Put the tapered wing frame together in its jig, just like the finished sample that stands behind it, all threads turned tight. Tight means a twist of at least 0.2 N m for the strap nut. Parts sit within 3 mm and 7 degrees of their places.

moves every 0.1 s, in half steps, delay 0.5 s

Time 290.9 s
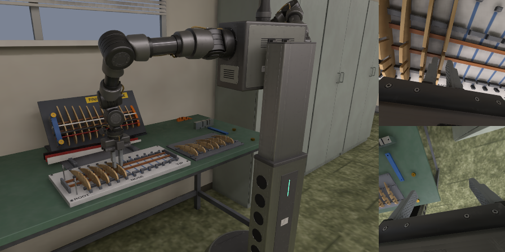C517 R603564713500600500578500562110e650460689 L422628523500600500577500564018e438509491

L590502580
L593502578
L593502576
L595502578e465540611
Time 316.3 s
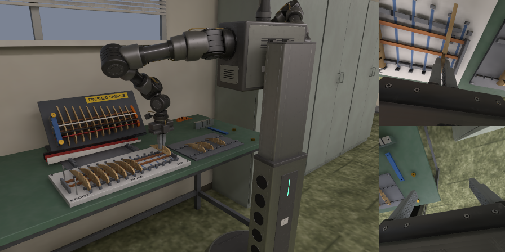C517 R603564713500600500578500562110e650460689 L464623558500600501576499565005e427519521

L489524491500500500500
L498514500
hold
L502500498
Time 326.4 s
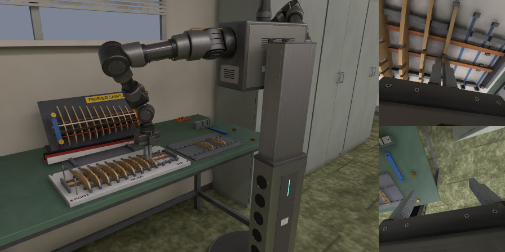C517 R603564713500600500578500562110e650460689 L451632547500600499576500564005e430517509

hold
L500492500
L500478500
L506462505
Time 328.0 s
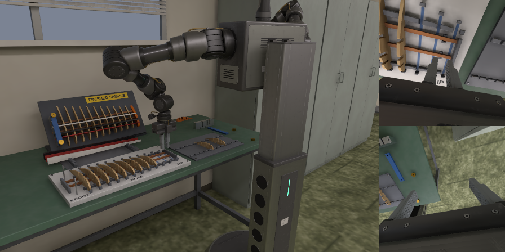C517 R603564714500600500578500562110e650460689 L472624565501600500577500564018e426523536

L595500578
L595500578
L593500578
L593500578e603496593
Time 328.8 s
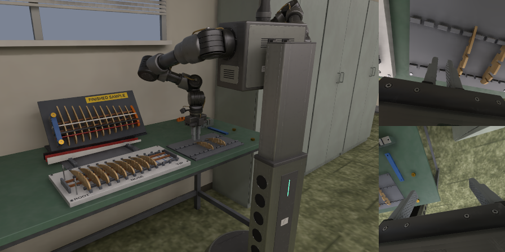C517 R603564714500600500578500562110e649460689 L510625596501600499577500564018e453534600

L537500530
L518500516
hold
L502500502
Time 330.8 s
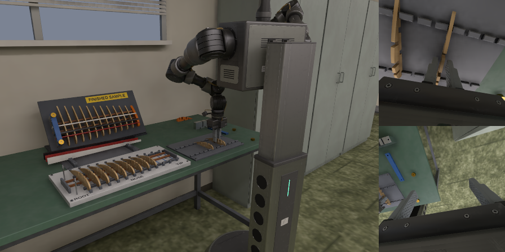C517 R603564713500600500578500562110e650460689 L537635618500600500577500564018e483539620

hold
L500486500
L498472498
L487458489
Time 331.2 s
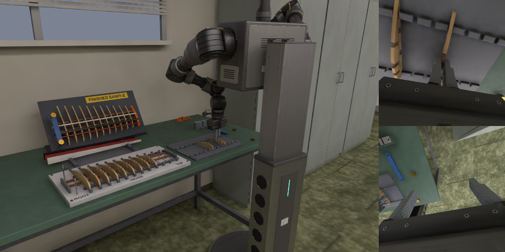C517 R603564713500600500578500562110e650460689 L537636618500600500577500564005e483539620

L470454475
L446462456
L424474440e427474468
L411486429
L411492427
L411496425
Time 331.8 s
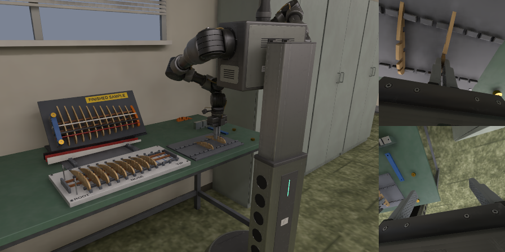C517 R603564714500600500578500562110e650460689 L537631617500600500577500564005e482536621

L413498425
L411500425
L411500427
L409500426e408500354
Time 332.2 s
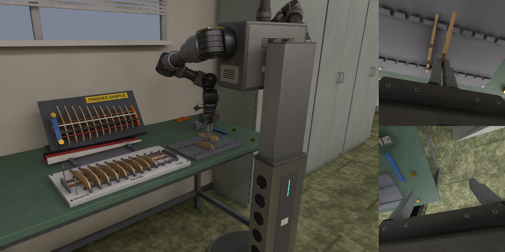C517 R603564713500600500578500562110e650460689 L523625607500600501577499564005e468531615

L409500424e414498333
L411500425
L411500425
L411500427
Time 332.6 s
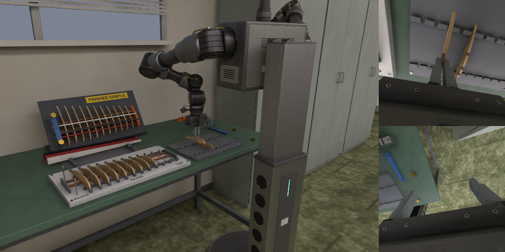C517 R603564714500600500578500562110e650460689 L506624592500600500576500564005e449531598

L411500425
L415500427
L417502429
L429512443
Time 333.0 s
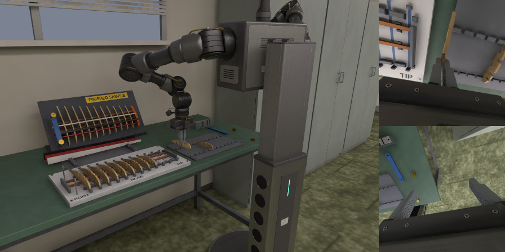C517 R603564713500600500578500562110e650460689 L488624577500600500576500564005e432530566

L446522456
L470526477e506494479
L489522491e502502502
L498514500
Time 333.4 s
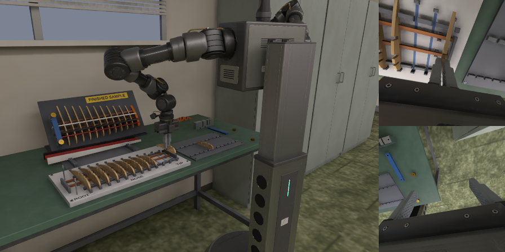C517 R603564713500600500578500562110e650460689 L470624563500600500576500565005e427522531

hold
L502500500498500500500
hold
hold
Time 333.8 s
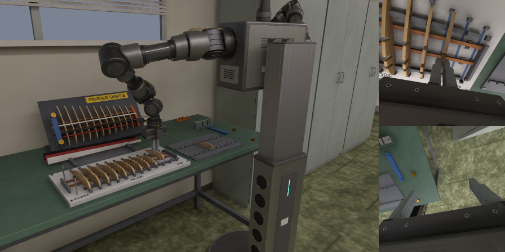C517 R603564713500600500578500562110e650460689 L459628553500600501576499565005e429518515

hold
L500504500
L500510500
L500514498
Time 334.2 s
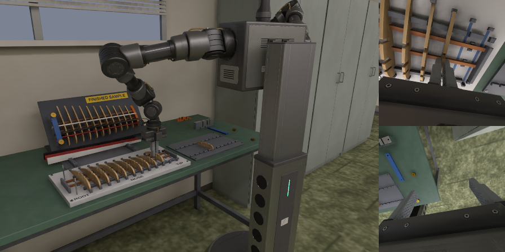C517 R603564713500600500578500562110e650460689 L459630553500600500576500565005e428519516

L500514498
L500514500
L500514500
hold
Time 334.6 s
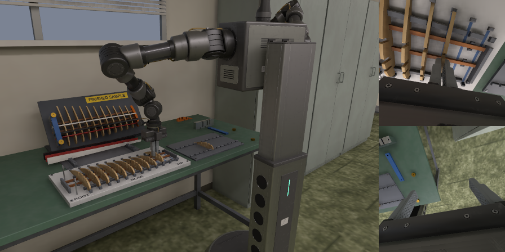C517 R603564713500600500578500562110e650460689 L459630553500600500576500564005e428519517

hold
hold
hold
L500504500502500502513
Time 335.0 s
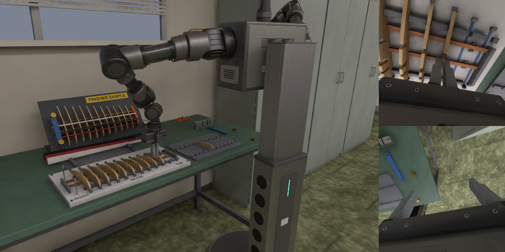C517 R603564713500600500578500562110e650460689 L459632553499600500576500564005e428520517

hold
hold
L498500500502500500500
L500498500
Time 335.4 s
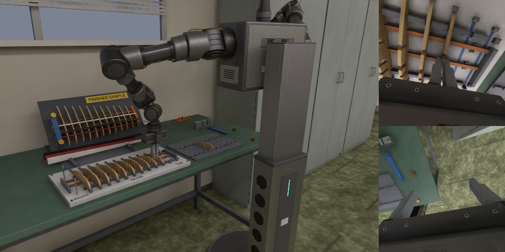C517 R603564714500600500578500562110e650460689 L459633553501600499576500564005e428521518

L500486500
L502474500
L504458504
L513452513500500500503
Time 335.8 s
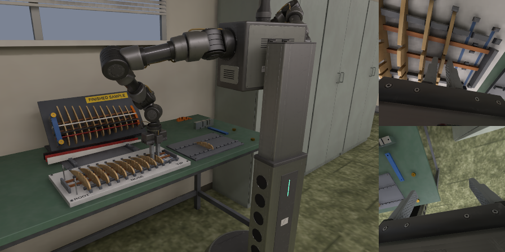C517 R603564713500600500578500562110e650460689 L459634553500600499576500564018e428521518

L541464536
L571486557
L585500575e489542650
L588504579e501544671
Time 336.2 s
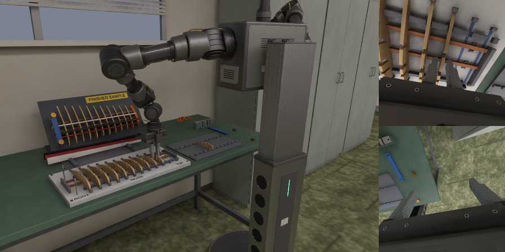C517 R603564713500600500578500562110e650460689 L459631553500600500576500564018e428520517

L589502577e518542679
L589502573e534540676
L589500573e551534674
L589502573e566528665
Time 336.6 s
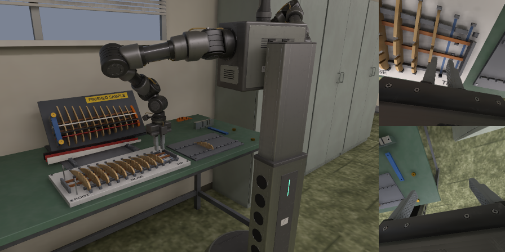C517 R603564713500600500578500562110e650460689 L466624559500600500576500565021e427520525

L589502573e577520655
L587502573e584514639
L585502573e588510622
L583500571502500500500
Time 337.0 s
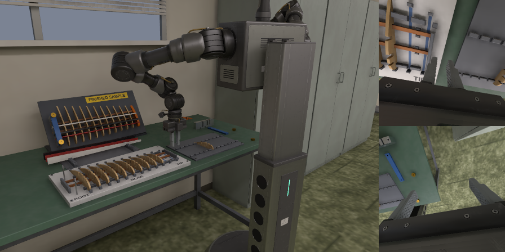C517 R603564714500600500578500562110e649460689 L484625575500600500577500564021e430529559

L574500562
L561500548
L541502534
L526500521
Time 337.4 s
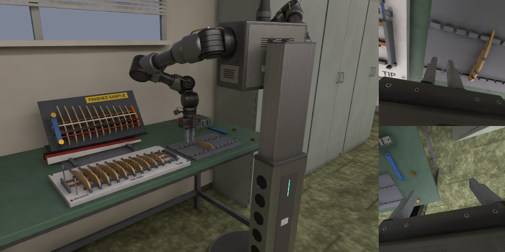C517 R603564713500600500578500562110e649460689 L501625589500600499576500564021e444533590

L511500509
hold
hold
hold
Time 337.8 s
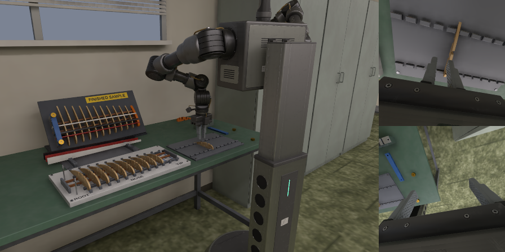C517 R603564714500600500578500562110e650460689 L516625602500600500577500564021e460535607

L502512496
L503526494
L503538494
L500542496
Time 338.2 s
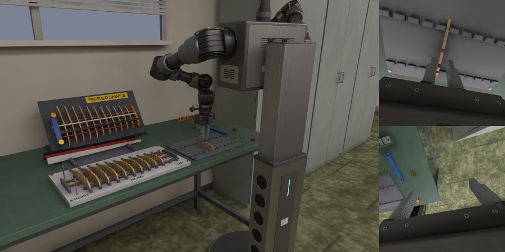C517 R603564713500600500578500562110e650460689 L520626604500600500577500564021e463535610

L498536498
L498526498
L500512500
hold
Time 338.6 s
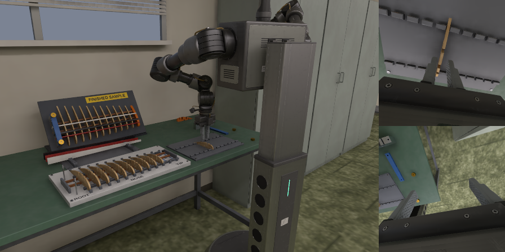C517 R603564713500600500578500562110e650460689 L520628604500600500577500564021e464537609

L500500500
L500500500500500500479
hold
hold
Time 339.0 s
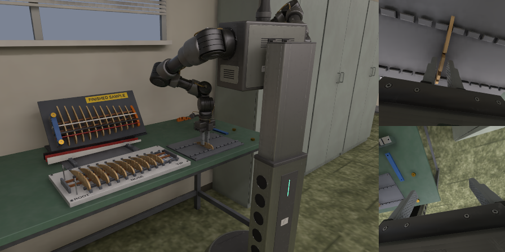C517 R603564713500600500578500562110e650460689 L520635604500600500577500564021e463543606

hold
hold
hold
hold
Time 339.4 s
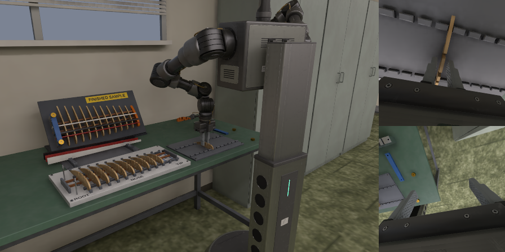C517 R603564713500600500578500562110e650460689 L520636604500600500577500564021e463543606

hold
L500486498
L498472498
L485462488
L467460472e469464491
L441470452e442468462
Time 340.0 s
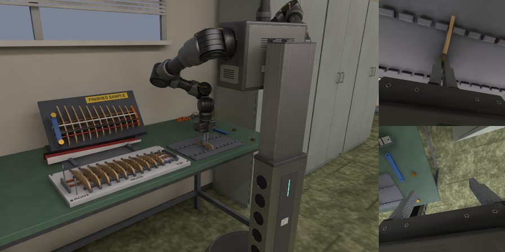C517 R603564713500600500578500562110e650460689 L520636604500600500577500564005e464543606

L420482434
L409490424
L407492422
L409494424
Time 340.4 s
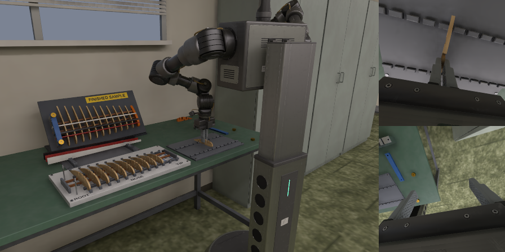C517 R603564714500600500578500562110e650460689 L518630602500600500576500564005e462540607

L409492424
L409492424
L409492424e447456330
L409496424e465452330
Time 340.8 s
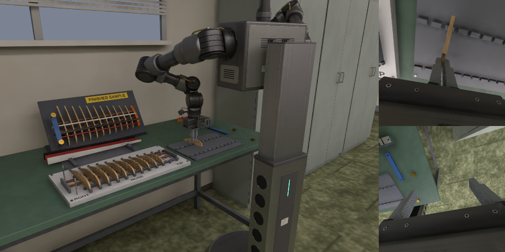C517 R603564714500600500578500562110e650460689 L503626589500600500576500564005e448535594

L415500429500500500500e483458335
L428510440
L446520454
L468526475
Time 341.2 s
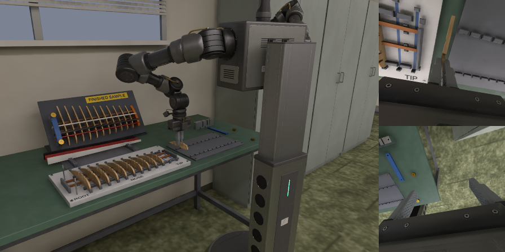C517 R603564714500600500578500562110e650460689 L485625575500600500576500564005e431530564

L489524491
L498516500
hold
hold
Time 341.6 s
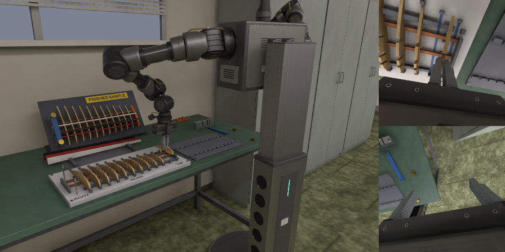C517 R603564713500600500578500562110e650460689 L469626561500600500576500565005e426522532

hold
L500504500
L502508500
L502512500
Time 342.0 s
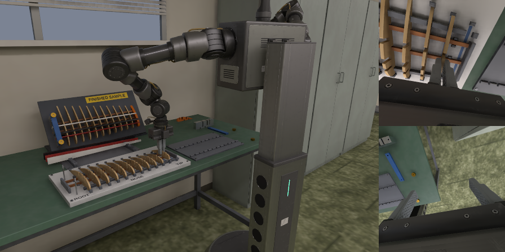C517 R603564714500600500578500562110e650460689 L466630559500600500576500564005e427523526

L500514500
L500514500
L500512498
hold
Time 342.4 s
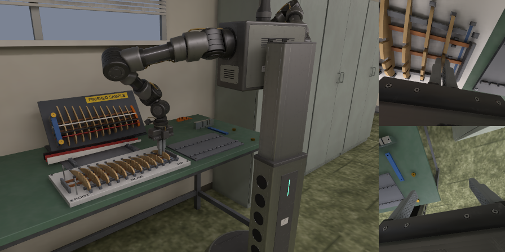C517 R603564713500600500578500562110e650460689 L466630559500600500576500564005e427523526

L500504500
hold
hold
L500504500500500500513
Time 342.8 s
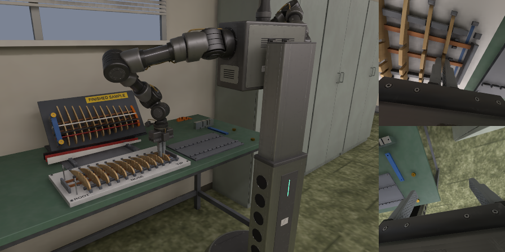C517 R603564713500600500578500562110e650460689 L466633559500600500577500564005e428525527

hold
hold
hold
L500492498
L500480498
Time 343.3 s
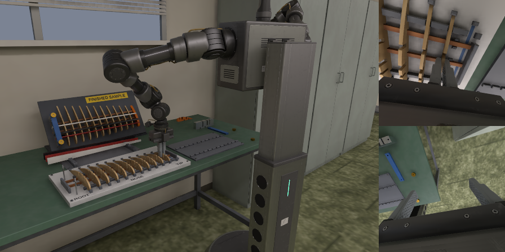C517 R603564713500600500578500562110e650460689 L466633559500600500576500564005e428525527

L500462500
L500446502
L500426500
L500406500
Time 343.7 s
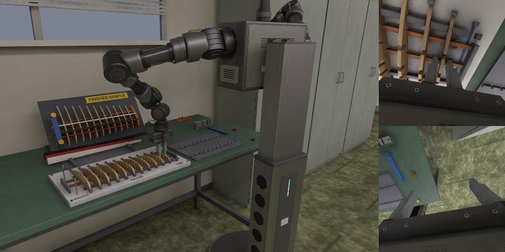C517 R603564713500600500578500562110e650460689 L466634559500600500576500564018e428525527

L500400500e495448485
L498410500e497450492
L502436502498502500500e495454512
L504460504498502498500e493440531
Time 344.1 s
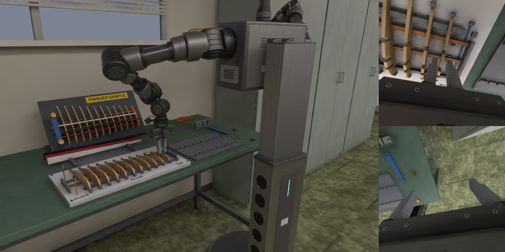C517 R603564713500600500578500562110e650460689 L466627559500600500576500564018e427522525

Re498500500 L498476502498500500500e492426541
L490486499e495446530
L494494497e499476512
Le500496502
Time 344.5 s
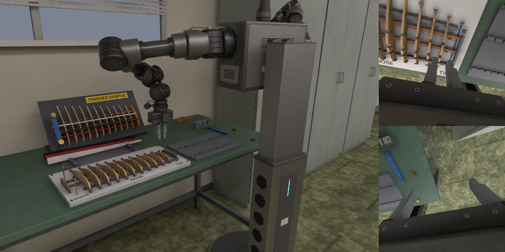C517 R603564713500600500578500562110e650460689 L466609559500600501576499564018e427512521

hold
hold
hold
hold
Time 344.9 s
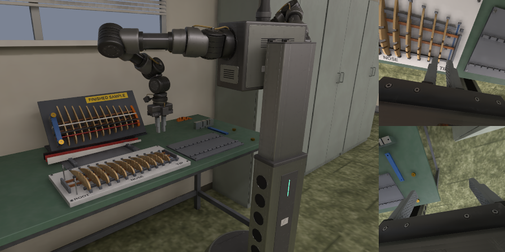C517 R603564714500600500578500562110e649460689 L466603560500600500577500564018e425500526

B500500494
B500500483
B500500471
R504500500 B500500460
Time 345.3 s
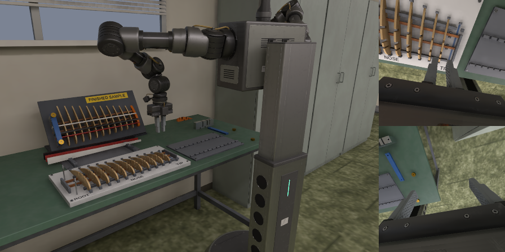C517 R603564713500600500578500562110e649460689 L466602559500600500577500564018e425500527

B500500450
R506500501 L502500502 B500500442
L502500502 B500500434
R502500498 B500500428
